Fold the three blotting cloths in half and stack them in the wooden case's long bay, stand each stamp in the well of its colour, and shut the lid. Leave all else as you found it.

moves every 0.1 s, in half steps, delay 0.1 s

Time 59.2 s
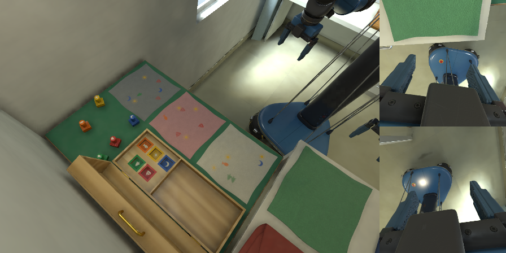C562 R610639413500600500441500581094e674606453 L657650314500600500441500581094e723604357

hold
B501498501
B505493503
B509486505
B514480507
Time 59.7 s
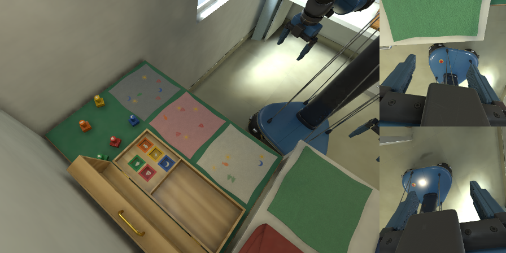C562 R608639412499600500441500581094e672606453 L656649314500600500441500580094e722604357

B518473510
B522467512
B526462514
B530458516
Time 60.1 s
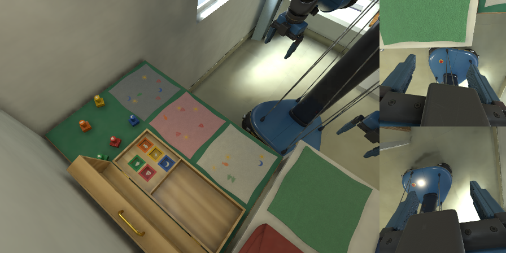C562 R594639414500600500438500579094e659606457 L645650317500600500438500578094e711604362

B532453517
B534450519
B537447520
B538445520
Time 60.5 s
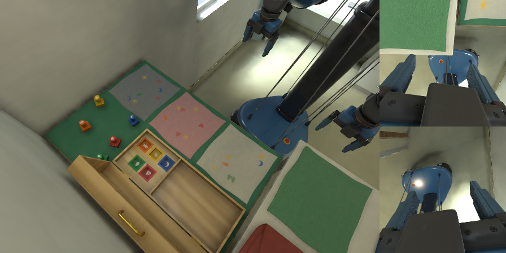C562 R570639415500600500434500575094e633606461 L627650321500600500434500575094e691604369

B538445520
B539445521
B539445521
B537446520
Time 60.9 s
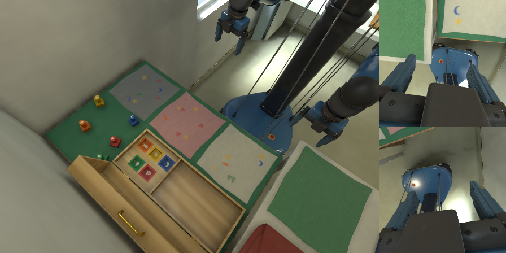C562 R542639415500600500429500571094e603606464 L604650324500600500429500571094e666604376

B535449519
B533452518
B530456517
B527460515
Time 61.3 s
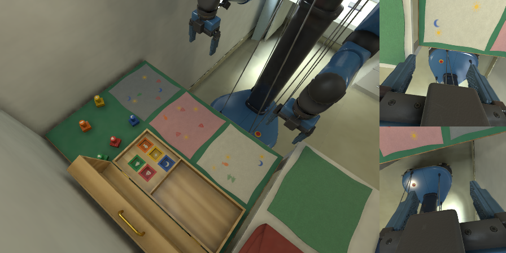C562 R517639413500600500425500567094e574606466 L585650326500600500425500566094e643604382

B524465513
B520471511
B515478508
B511484506
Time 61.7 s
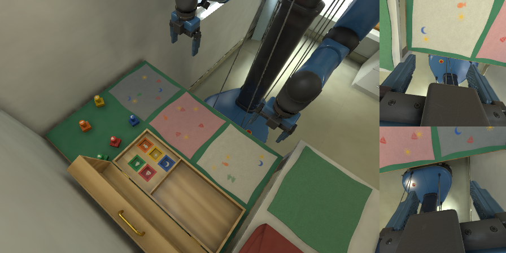C562 R501639411500600500423500564094e555606466 L572650327500600500423500563094e627604385

B506490504
B503496501
B505498500
B511496500
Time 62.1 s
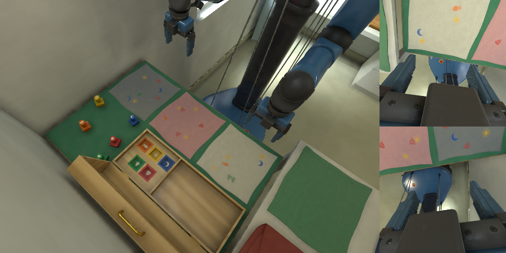C562 R497639410500600500422500563094e549606466 L568650327500600500422500563094e622604386

B518492500
B524490500
B529488500
B532487500
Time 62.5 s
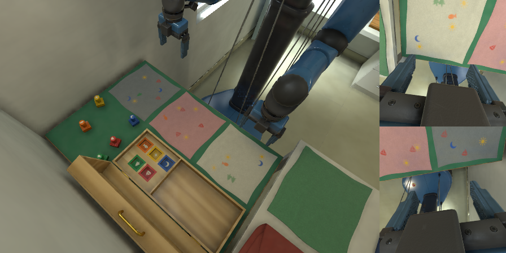C562 R490639405500600500422500563094e542606462 L561649322500600500422500563094e615604382

B534486500
B533486500
B530487500
B526489500
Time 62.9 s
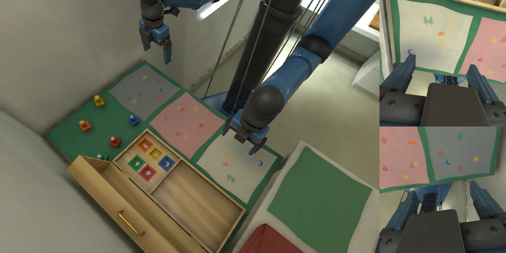C562 R475639398500600500422500563094e528606454 L546650314500600500422500563094e601604374

B521491500
B516494500
B509497500
hold
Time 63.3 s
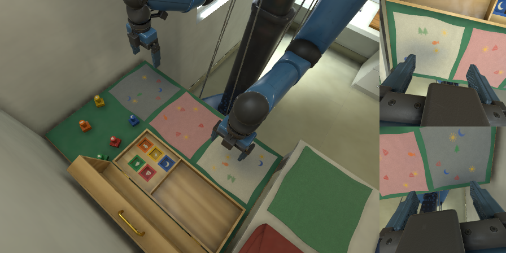C562 R466640393500600500422500563094e519606449 L538650310500600500422500563094e592604369

hold
hold
hold
hold
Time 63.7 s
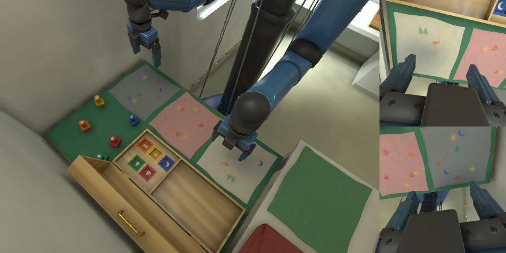C562 R468639393500600500422500563094e518606449 L539649310500600500422500563094e591604369

hold
hold
hold
R502498501
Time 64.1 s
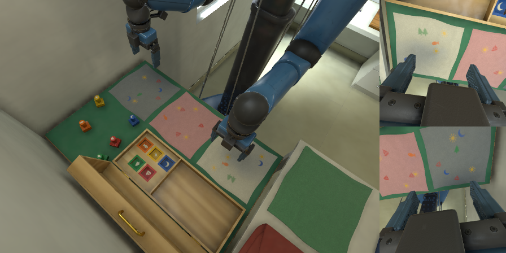C562 R467639393500600500422500563094e518606449 L538650310500600500422500563094e591604369

hold
R507500496500504500460 L504498501500504500460
R520502483500512500460 L511498496500512500460
R533504471500520500460 L519498494500520500460
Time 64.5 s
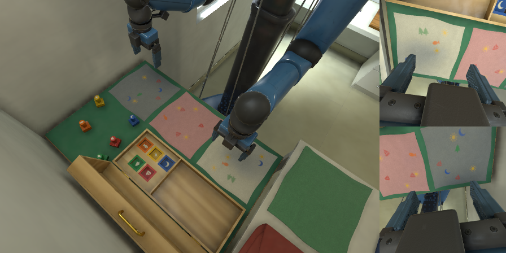C562 R468639392500600500424500565094e518606449 L539649310500600500424500565094e591604369

R547504463500528500460 L527498494500528500460
R556504458500532500467 L533498492500532500463
R557506455500534500500 L533498492500534500500
R557506455499534498500 L534496494500534500500
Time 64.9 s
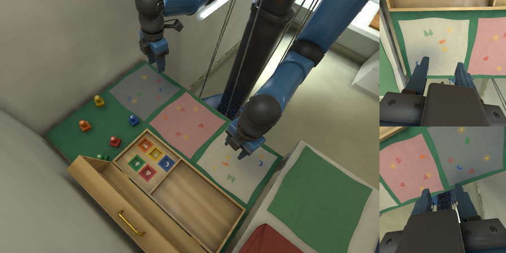C562 R479640384499600500440499580040e519606449 L545649308500600500439500580042e594604370

R555506456498534499500 L533496492500534500500
R554506456498534501500 L531498493500534500500
R555504454499534498500 L531498493499534498500
R557504453499534498500 L532498494499534498500
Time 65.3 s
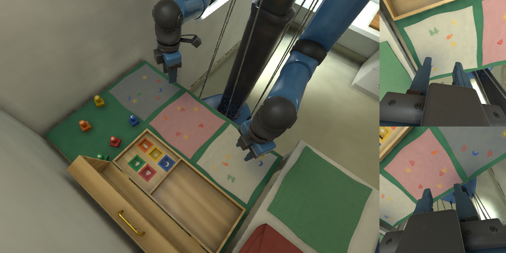C562 R491642374499600500463499593040e518606446 L552649306500600500463500593040e596605371

R555506456500534500500 L533498492500532500500
R555504456500534500500 L533496492500532500500
R555504456498534499500 L533496492500534500500
R555504456498534499500 L533498492500534500500
